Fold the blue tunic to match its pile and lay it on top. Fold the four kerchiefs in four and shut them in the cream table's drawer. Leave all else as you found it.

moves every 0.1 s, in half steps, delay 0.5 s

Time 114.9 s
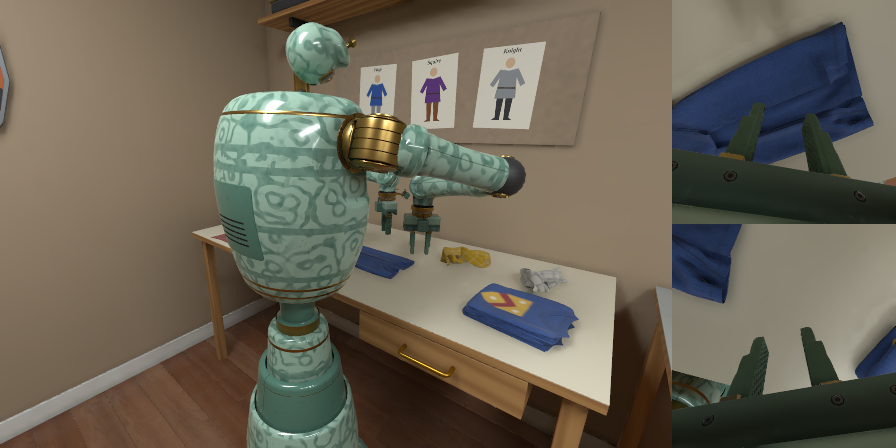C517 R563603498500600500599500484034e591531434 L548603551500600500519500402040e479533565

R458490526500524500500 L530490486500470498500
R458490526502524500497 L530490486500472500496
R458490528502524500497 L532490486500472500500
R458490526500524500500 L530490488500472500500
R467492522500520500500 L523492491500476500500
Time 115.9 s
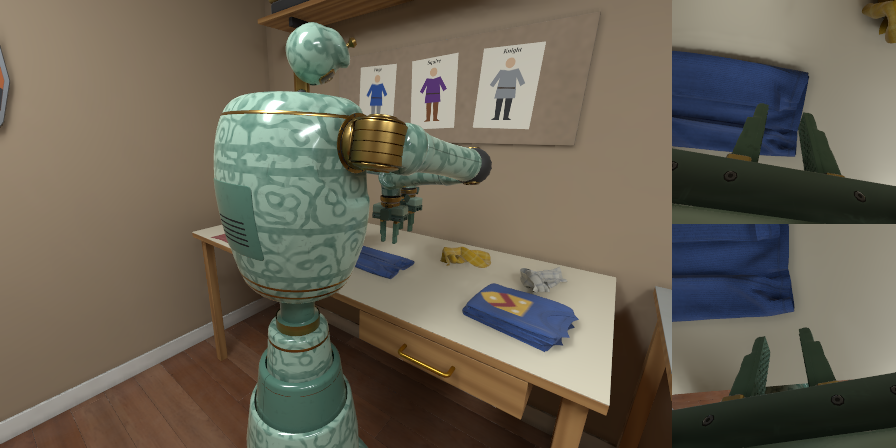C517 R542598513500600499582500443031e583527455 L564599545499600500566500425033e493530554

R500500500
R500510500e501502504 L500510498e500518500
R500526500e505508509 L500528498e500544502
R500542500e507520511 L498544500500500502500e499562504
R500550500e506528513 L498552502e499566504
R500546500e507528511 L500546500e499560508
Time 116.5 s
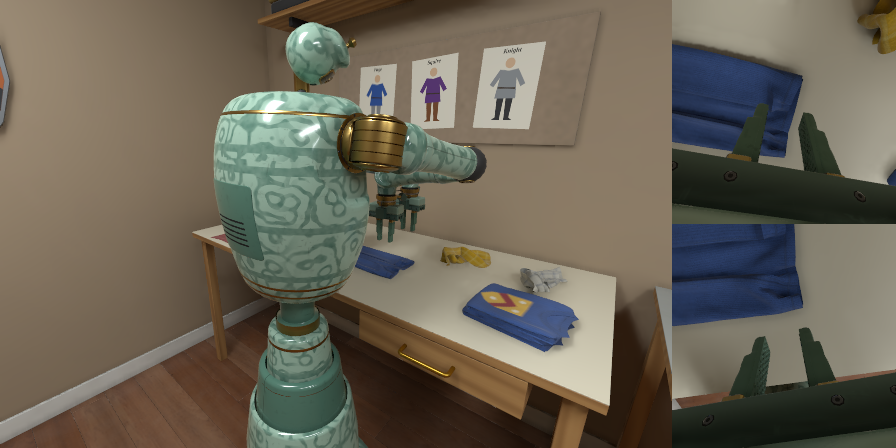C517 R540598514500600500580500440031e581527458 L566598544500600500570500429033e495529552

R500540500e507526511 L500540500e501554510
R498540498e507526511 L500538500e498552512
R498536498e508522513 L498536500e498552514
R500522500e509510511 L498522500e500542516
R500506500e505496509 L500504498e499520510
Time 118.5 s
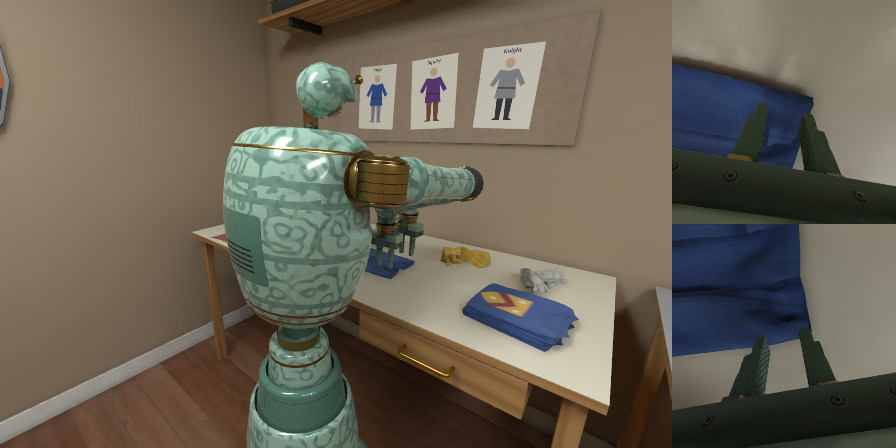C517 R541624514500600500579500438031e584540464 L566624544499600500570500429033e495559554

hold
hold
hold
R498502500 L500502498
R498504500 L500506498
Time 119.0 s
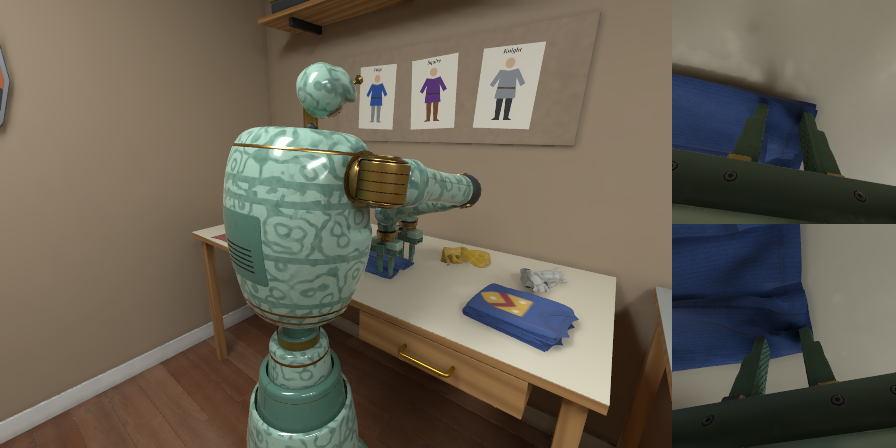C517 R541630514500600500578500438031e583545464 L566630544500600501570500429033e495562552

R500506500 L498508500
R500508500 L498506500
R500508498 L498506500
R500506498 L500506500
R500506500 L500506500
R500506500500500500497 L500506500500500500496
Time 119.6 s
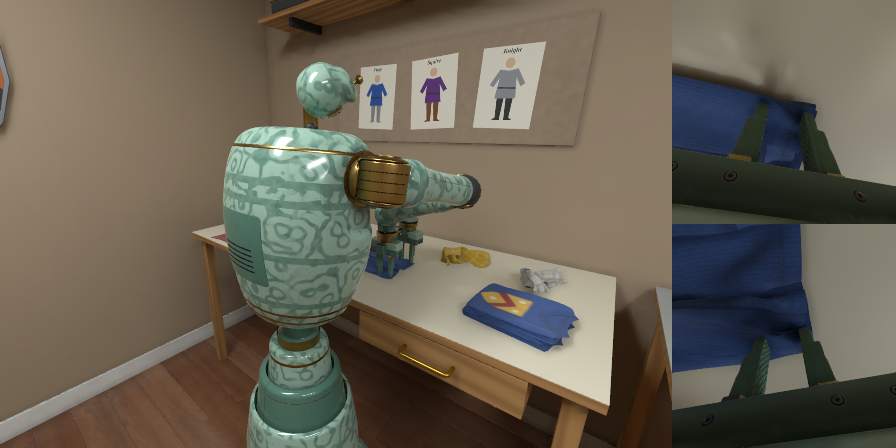C517 R541631514500600500578500438031e583546464 L566631544500600500570500429033e495563551

R498506500 L498506500
R498506502500500500496 L496506501500498500495
R498506502 L495506503
R496506501500500500495 L495506503500500500496
R495506503 L495506505
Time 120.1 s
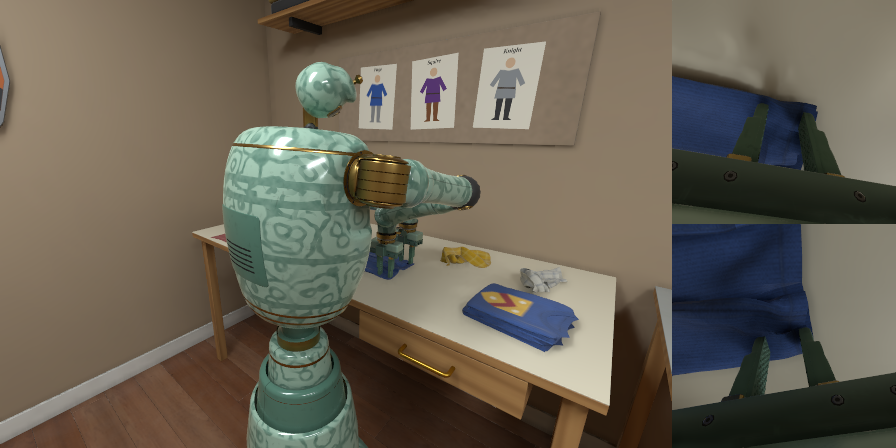C517 R541631514500600500578500438031e583546464 L566632544500600501570500429033e495563551

R495506503500500502496 L495506505500500502495
R495506503 L495508505
R495504503502500502495 L495508503500500500496
R495506503 L493506505
R495506503500500500497 L493506505500500500496
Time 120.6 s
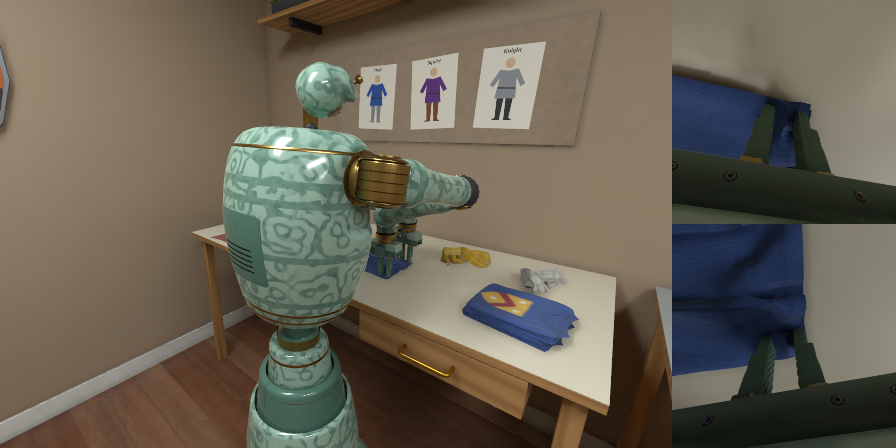C517 R541632515501600500578499438020e582546465 L566632544501600501570500429021e495563551

L495508505
R495506503500500502497 L495508505500500502497
hold
R495506503 L495506505
R495506503 L493506505
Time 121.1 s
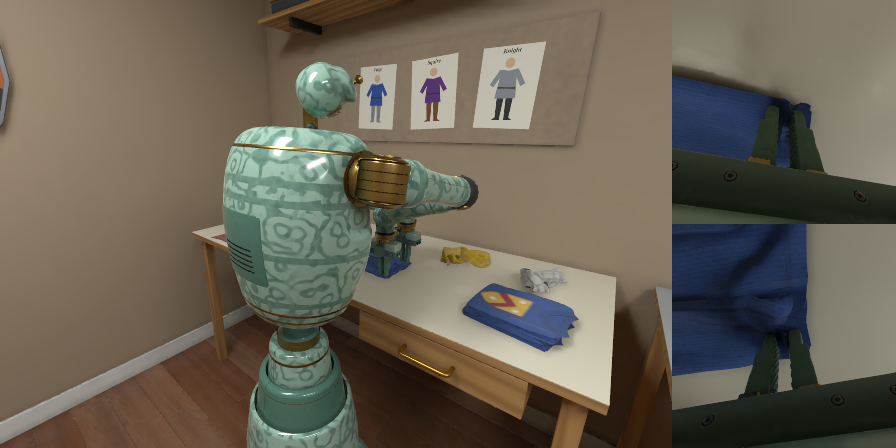C517 R540632515501600500578500438009e582547465 L565632544501600500570500429008e494563552

R495506503 L493508505
hold
hold
hold
hold
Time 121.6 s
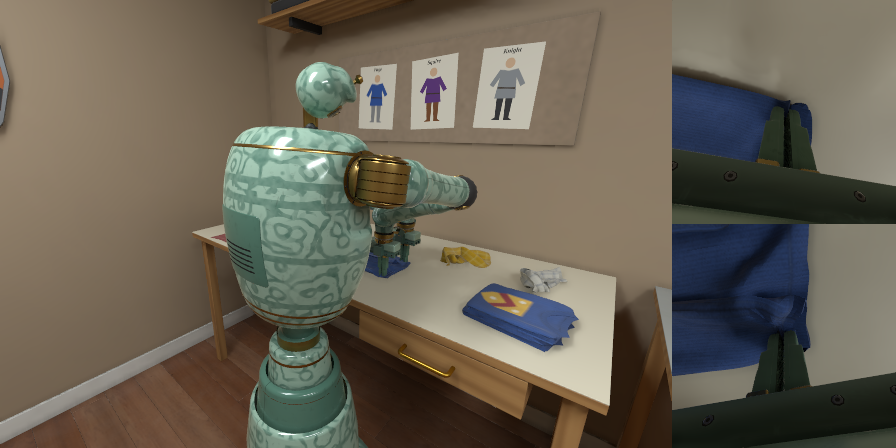C517 R539632516500600500578500438004e581547466 L564632545500600500570500429004e493564553

L497506504
hold
L497508504
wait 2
R498498502 L495500505
R495488503 L493490507
R493476505 L493476507
R491466505500498500495 L493464507
R489462507 L491462507500498500500
R486462510 L488462510
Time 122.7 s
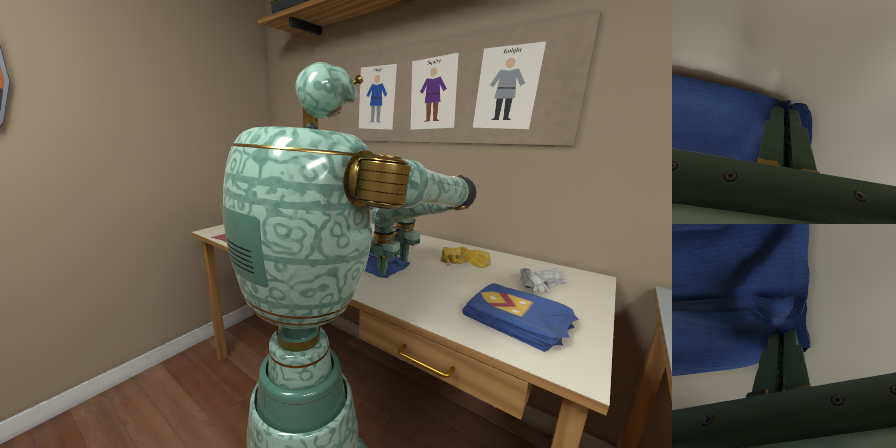C517 R539631516500600500578500438003e581547466 L564632545500600500570500429004e493564553

R484466512498500500500 L488466512498500500500
R484470514496500497500 L484468514496500497500
R482470516497500495500 L482468516497500495500
R479470517497500495500 L481470518497500495500
R480470515497500495500 L481472518496500497500
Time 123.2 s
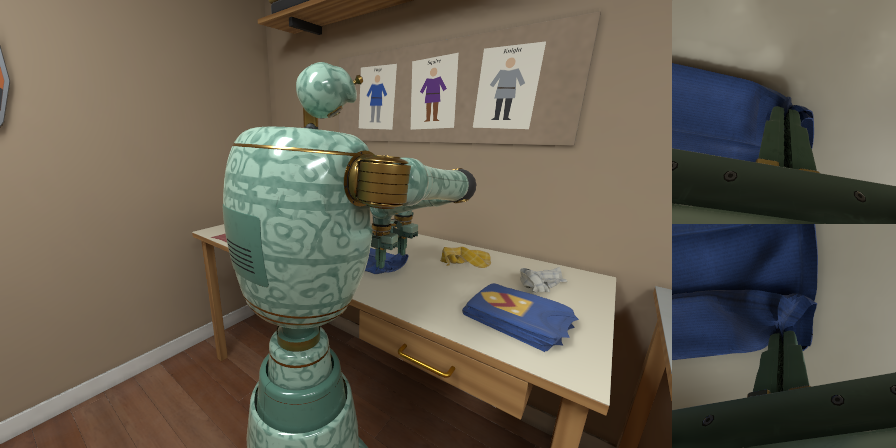C517 R536623518500600500579500438002e581541468 L562623548500600500571500429004e490560559

R482470516497500495500 L481472518496500497500
R482472516496500497500 L483470518496500497500
R480472515496500497500 L484470516496500497500
R484476512 L486476512498500498500
R489482509498500498500 L489484509498500498500
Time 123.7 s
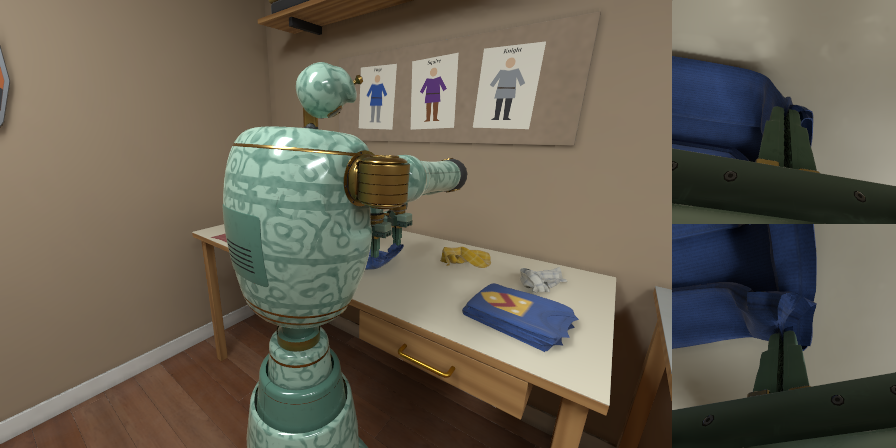C517 R532615522503600497579496438002e576536473 L557616552503600498571496429004e485557565

R495492505498500498500 L493492505
hold
hold
hold
hold
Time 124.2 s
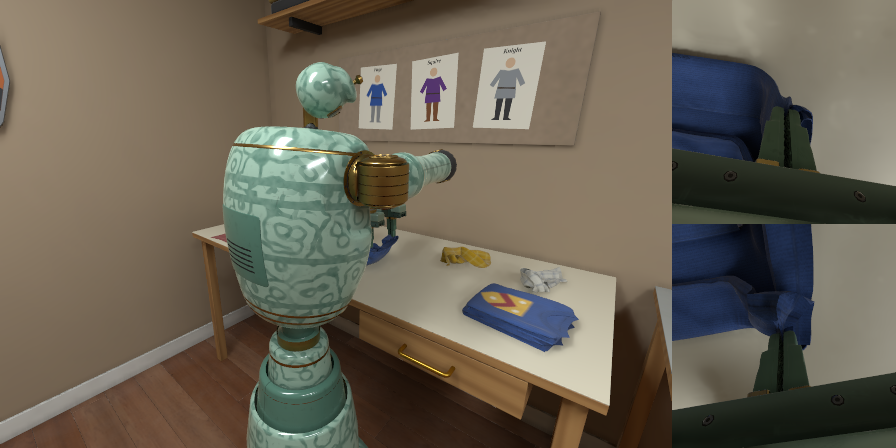C517 R527608526506600494578492438002e570530479 L553608556506600495570492429003e478554571

hold
B500502500
B499507500
B498515500
B498524500
B497531500
B496538500
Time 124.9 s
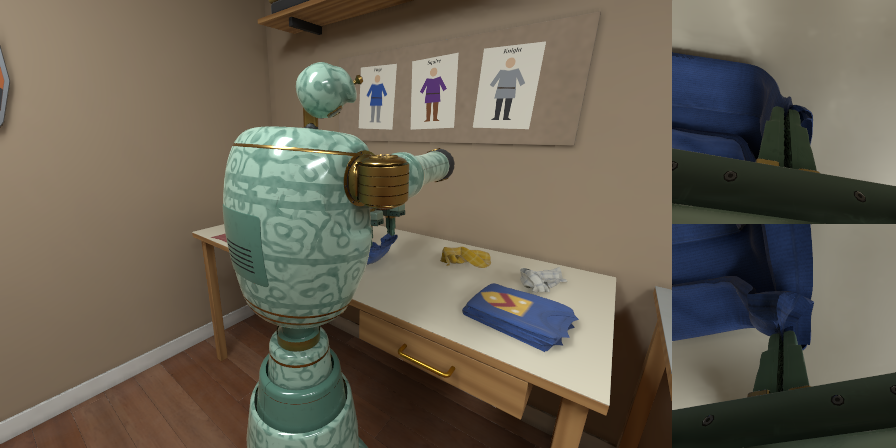C517 R527608527506600494578491438002e569529480 L553608557506600495570492429003e478554571

B496543500
B496548499
B495551499
B495553500
B495552500
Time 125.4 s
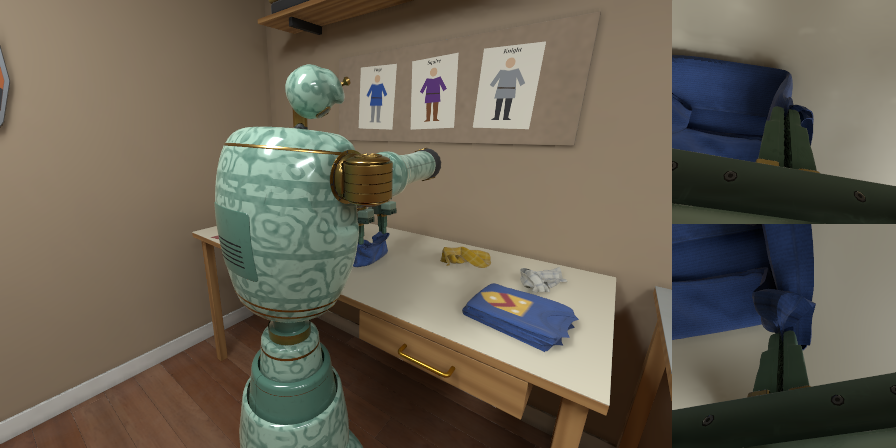C517 R516608536506600494578492438002e559529489 L542608566506600495570492429003e467554580

R498498498 L500498498 B495552500
B495549500
B495545500
B496539500
B497533500
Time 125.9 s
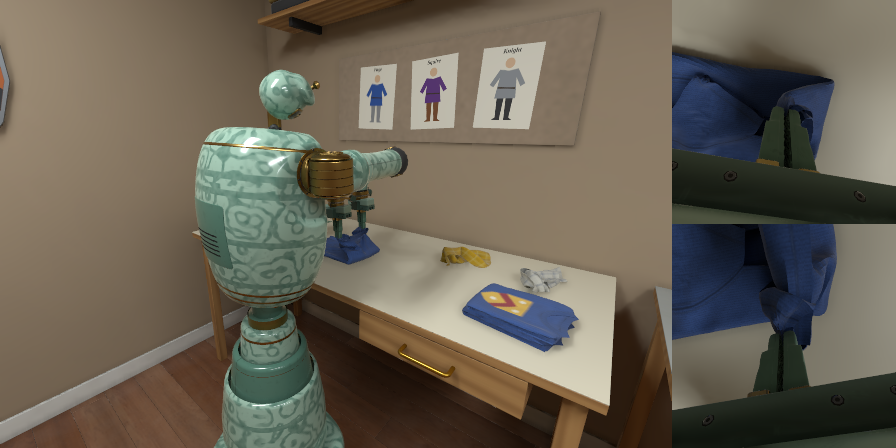C517 R495608555506600494578491438002e538529508 L521608585506600494570492429003e446554599

R502500498 B498526500
B498518500
B499510500
hold
hold
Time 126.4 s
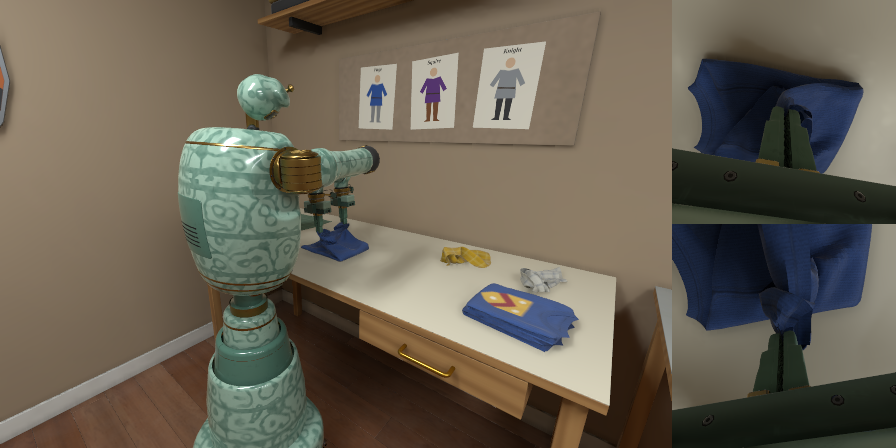C517 R477608571506600494578491438002e520529523 L503608601506600494570492429003e429554615

hold
hold
hold
hold
hold
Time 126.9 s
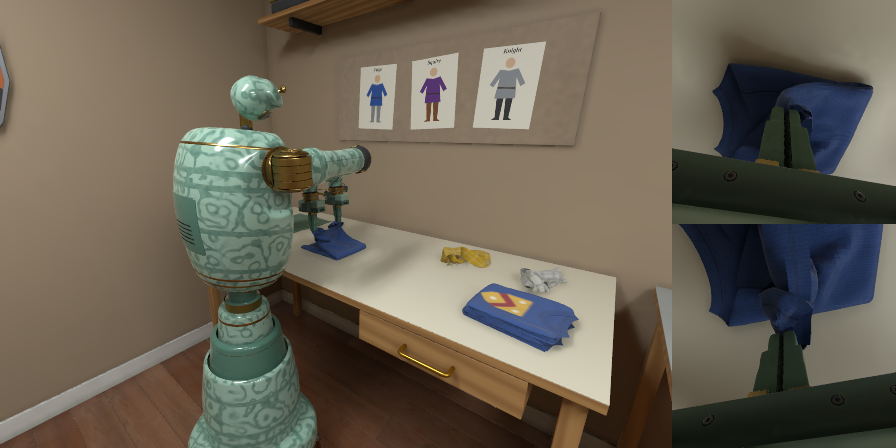C517 R474608574506600494578491438002e516529527 L500608604506600494570492429003e425554618

R496504501 L498504502498500498500
R491510505498500498500 L493510507497500495500
R487516508497500495500 L490516513495500493500
R484522512495500493500 L488520516495500493500
R482524512495500493500 L488522514493500493500
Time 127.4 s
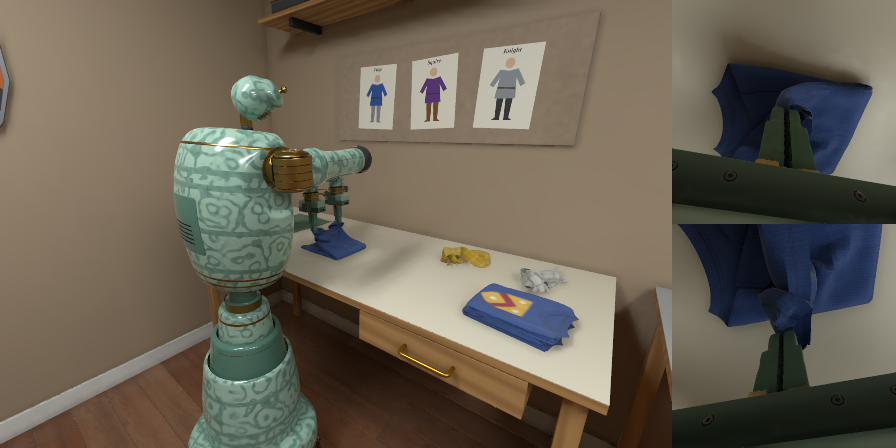C517 R474608574506600494578491438002e516529527 L500608604506600495570492429003e425554618

R482522512497500494500 L488522514493500491500
R484522510497500494500 L488524514493500491500
R487524508497500494500 L490524513493500491500
R489524507497500495500 L492522511491500489500
R491522507497500495500 L493524509490500488500
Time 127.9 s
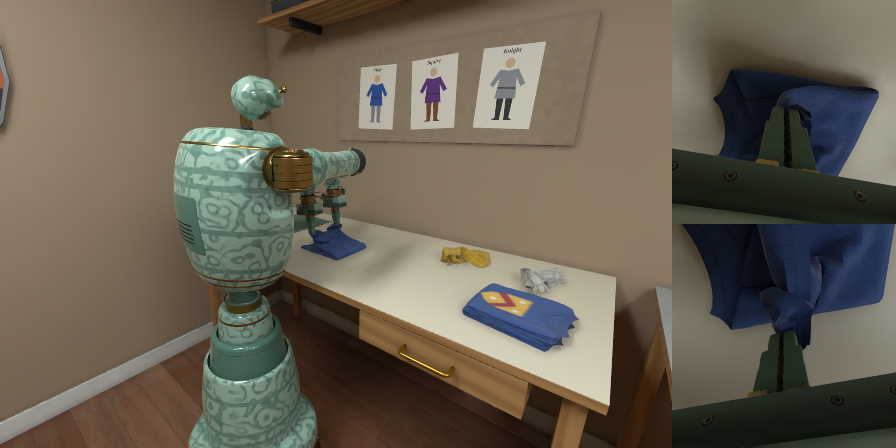C517 R470613576510599490578486439002e510533531 L498613607511599490570485430003e419558620

R491522507497500495500 L493522507491500489500
R491524505497500495500e479530505 L493524507492500487500
R491524505497500495500e479536503 L493524507490500486500
R493522505497500495500e479532503 L493522507490500488500
R494518503497498495500e482526501 L495518507493500491500
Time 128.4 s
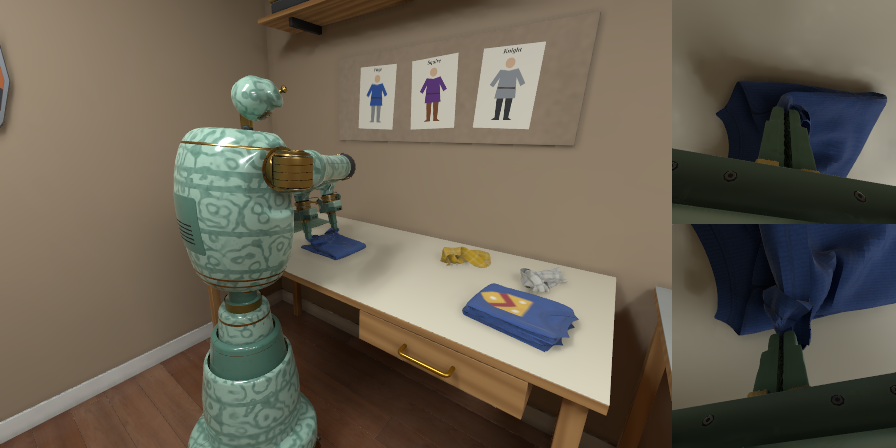C517 R467619579515598487577480439002e502537535 L495619610521596481568472432003e411564620

R495512503e488520500 L497512504495500493500
R498506502 L498506500
hold
hold
hold
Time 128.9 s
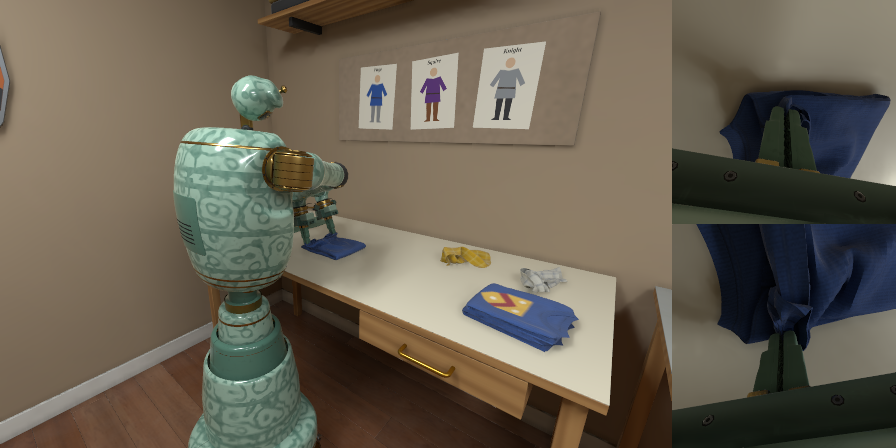C517 R465626580519597483576475440002e496546537 L493626613530591473564460434003e405569619

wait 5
R498500500
R496500501504502503500 L498500500502500502500
R493500505505502507500 L498500502
R493500507507500509500 L498500502503500505500
R493500507507500509500 L498500502503500505500
R493498505507500509500 L498500502503500505500
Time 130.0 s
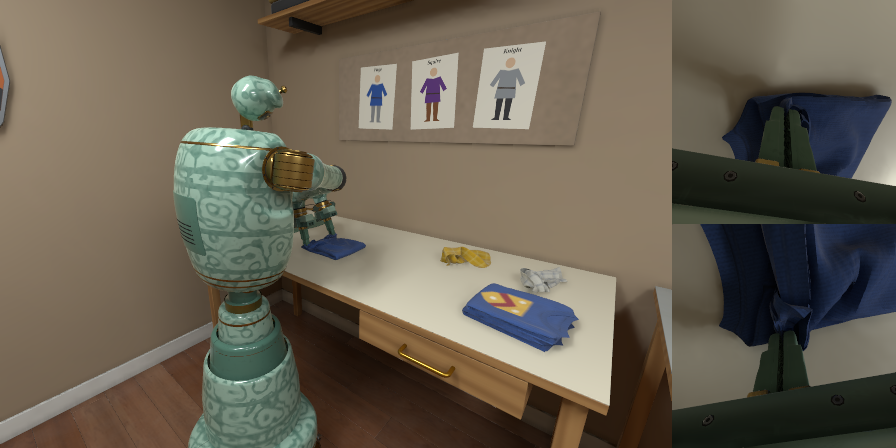C517 R465627581519597483576474440002e495547537 L493627613532591472563458435003e404570619

R491498507507500507500 L498500502503500505500
R491500507507500507500 L498500502503500505500
R493500505507500507500 L498500502504500503500
R495500503505500507500 L498500500504500503500
L498498500
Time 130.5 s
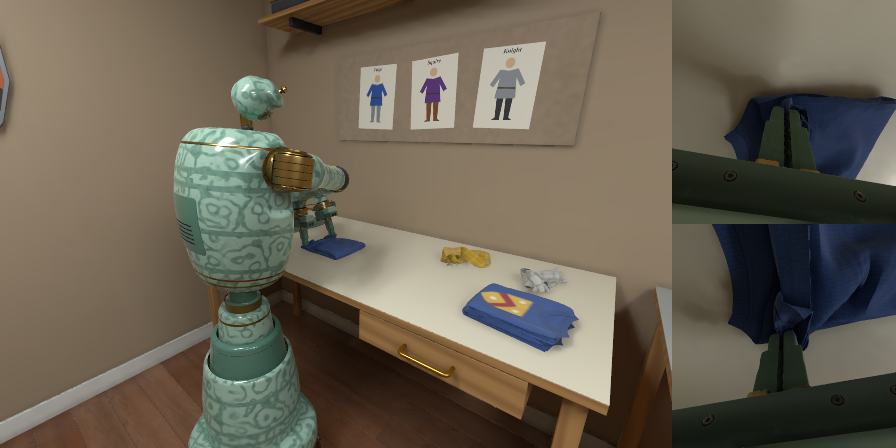C517 R463627582513598488577483439002e498548536 L493627613529592474565462434003e405569619

hold
hold
hold
R498498500500500500510 L500500502500498500504
R496498501500500500507 L498498502500498500506
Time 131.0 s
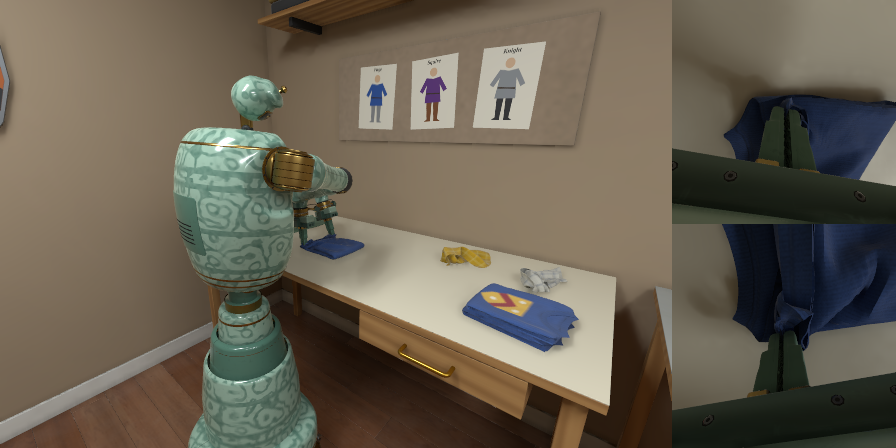C517 R462627584507600494578491438002e501549534 L492627613525594477566466433003e406568619

R496498501 L496498501
R496498501500500500505 L498498502500500500510
L498498502
R498498502502500500504 L498498502500500500505
R498498502 L498498502
R498498502 L498498502
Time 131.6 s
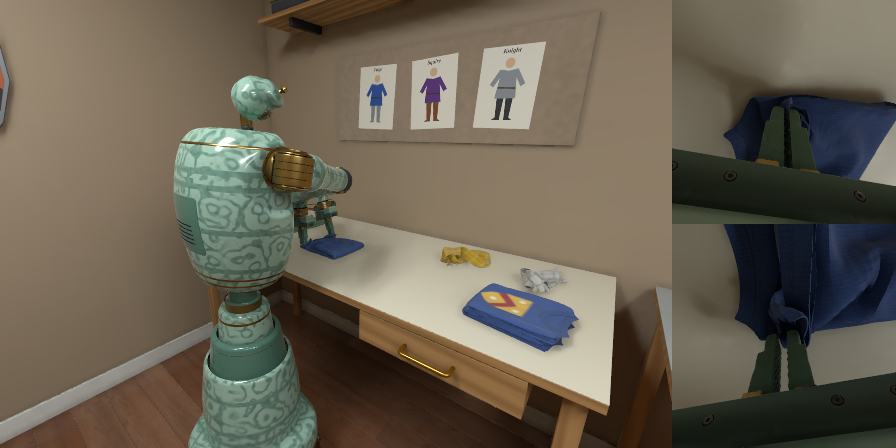C517 R461627584507600494578491438009e500548534 L492627614526594477566466433003e406568620

hold
R498498500
hold
hold
R498490500502500502500 L498488500504500503500
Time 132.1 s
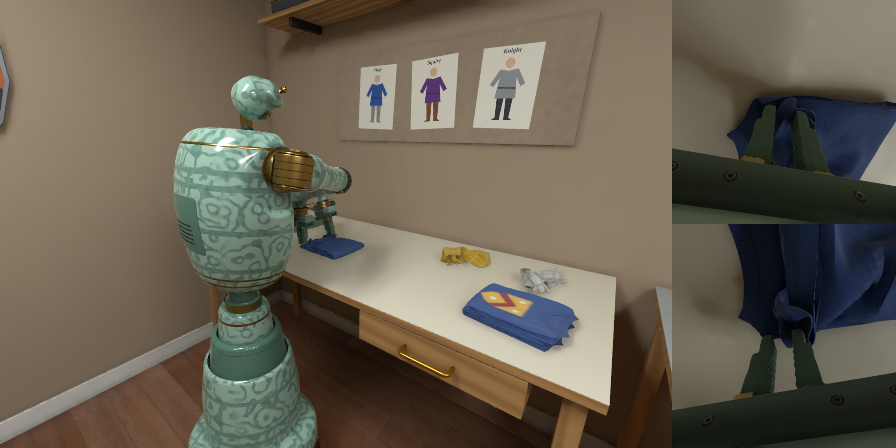C517 R461626585506600495578492438018e500548534 L491627615525594477566466433018e405568620

R498478500504500503500 L494476501505502505500
R498466502505500505500 L491464505509502509500
R500460502505500507500 L491458505512500514497
R505462497505500507500 L496458497514500516500
R515468492503500505494 L502468484514502516495
R524476485501500504500 L510478471516502518500
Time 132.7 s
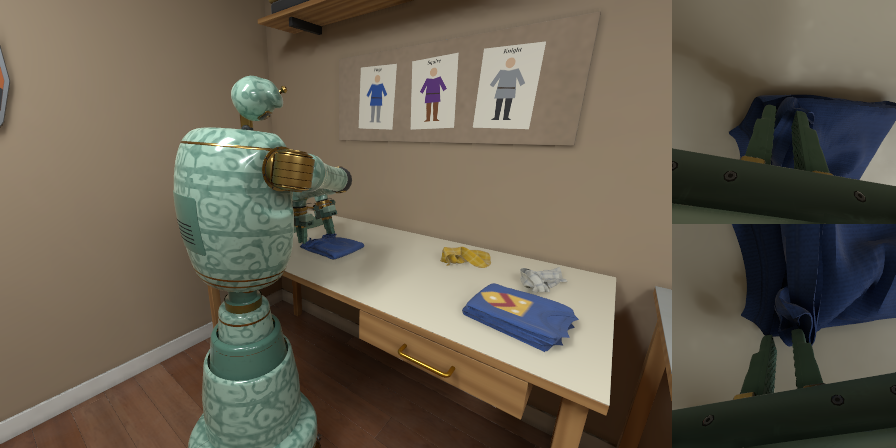C517 R460625585505600495578493438018e500548534 L491625615524595479567468433018e406567620

R529484482 L513484465515500520500
R527490484500500500500 L512488469514500516500
R518492486 L507492477510500512500
R509496493 L504494488
R502498498500500500503 L501498496500500502503
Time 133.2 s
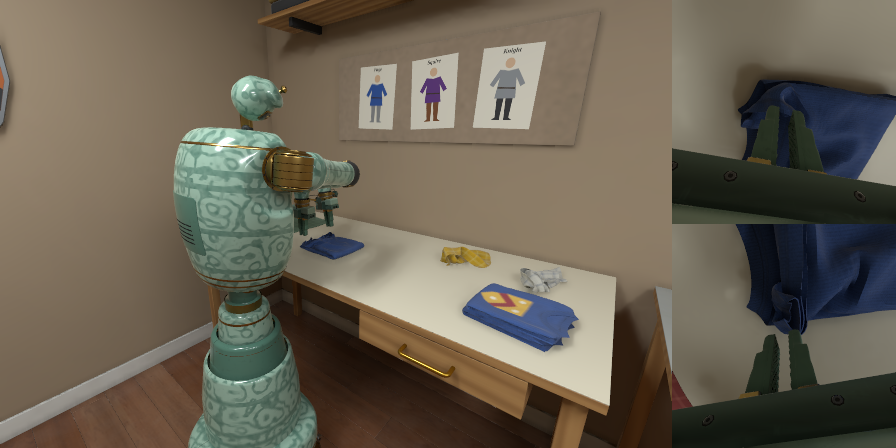C517 R462615584501600500578500438012e507542532 L490615614511599491569485429012e410560622

L498500500500500500500
R498500500500500500495 L500498500500500500495
L500498498
hold
hold
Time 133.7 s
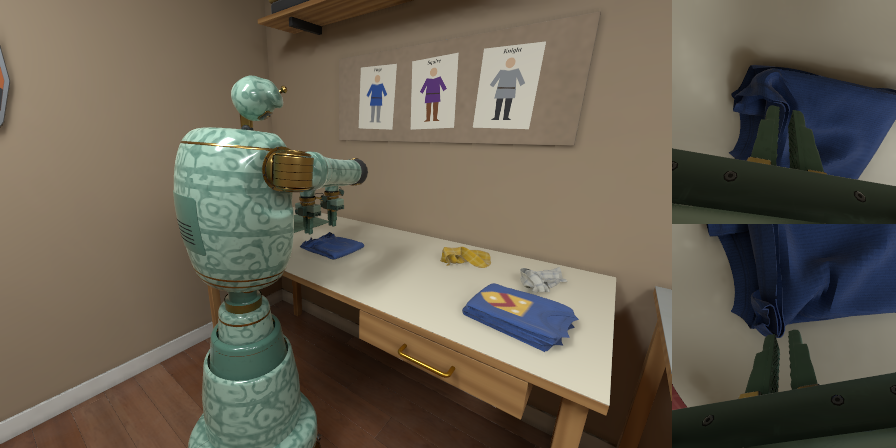C517 R468613581500600500578500438015e513540528 L493613608500600500570500429015e421555620

hold
R507502493 L507502495
R518504484 L516506488
R528508476500500500503 L525510479500500500503
R534512472498500500503 L530512476500500500497
R534516471498500500495 L532516476
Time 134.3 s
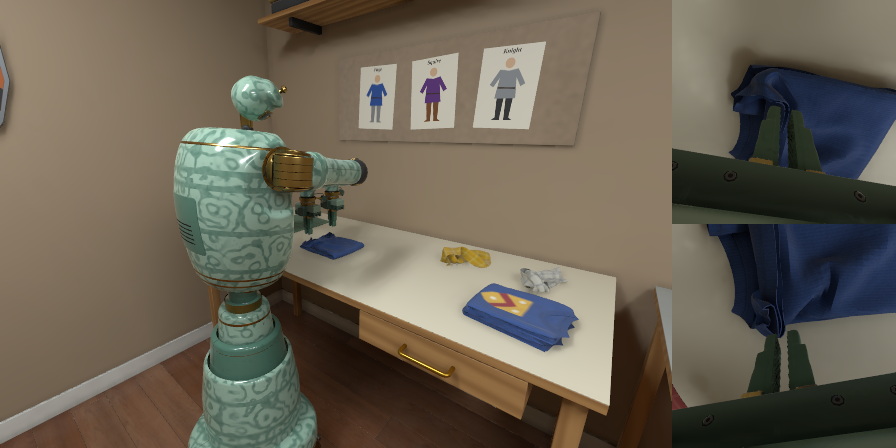C517 R467613581500600500578500438009e513540528 L493613608500600500570500429010e421555620

R530520474 L527522480
R518534484 L516532486
R507544495 L505542495
R500538498 L500538500
R498526498 L500526500
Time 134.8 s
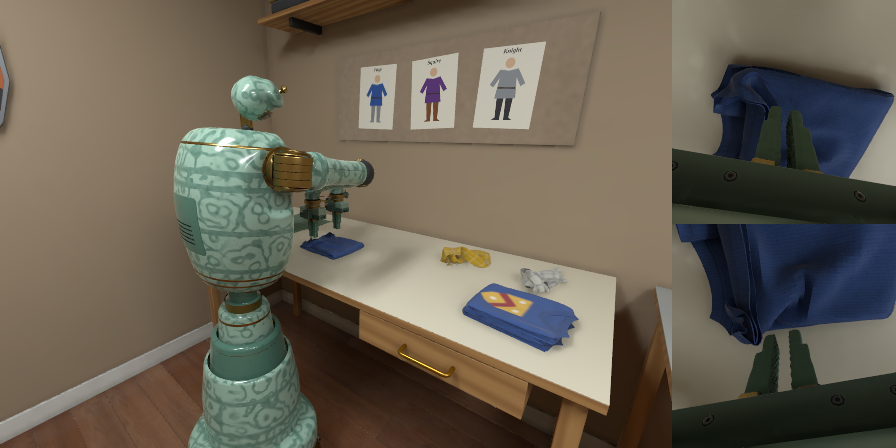C517 R474616576500600500578500438004e519541524 L499616603500600500570500429004e426556616

R500512498 L500512498502498498500
R500504498500500500497
R500500500 L498500500500500500500
R500500500500500500507
hold
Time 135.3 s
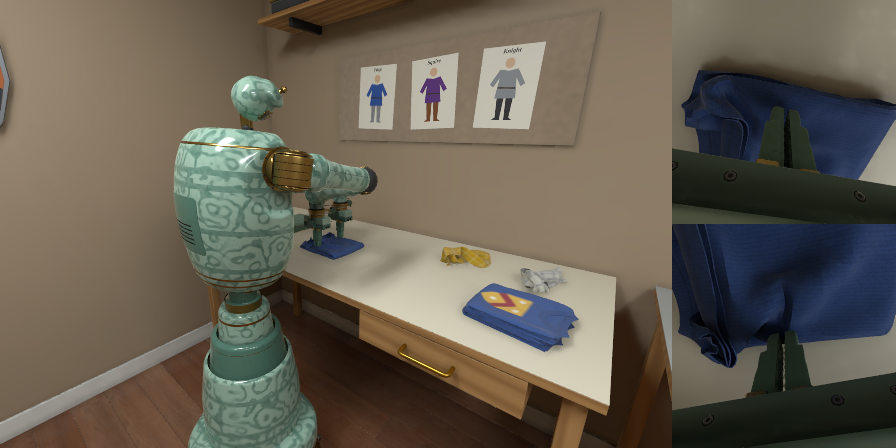C517 R477625573500600499578499438005e521547521 L502625601500600500570500429004e431561611

hold
R498498500
hold
R500500500 L500500500
hold
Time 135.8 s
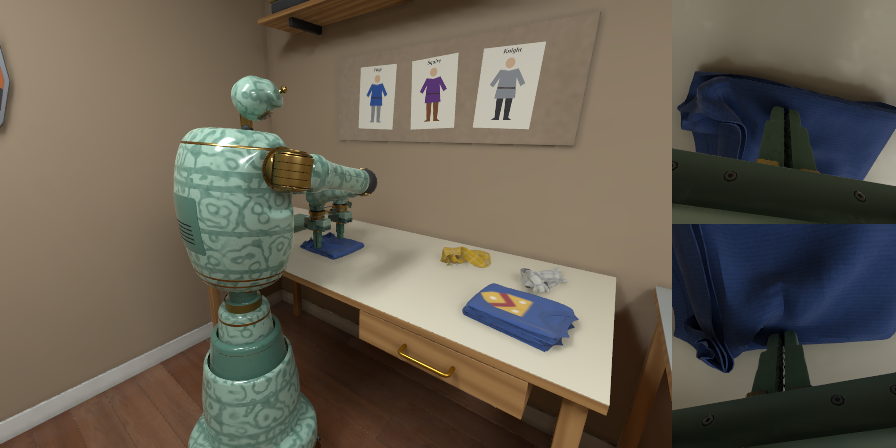C517 R478626573500600499578500438004e521548521 L502626601500600500570500429004e430562611

R500502498 L500502498
hold
R498502500500500500504 L498502500500500500505
hold
R498502502500500500506 L498500502500500500505
R498502502 L498500502
R495502503502500500510 L495502503500500500510
